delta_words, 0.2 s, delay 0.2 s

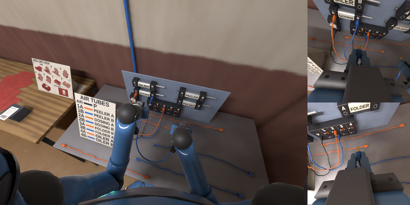R 151 617 315, 19 77 61, 95 0 -30, 16. L -51 536 378, 19 76 62, 95 0 -30, 16. Base. Camera 1638, 0 78 62, 100 0 0

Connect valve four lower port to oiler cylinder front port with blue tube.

R right 0 close 16 L right 0 tipaway 0 close 16 B530520500
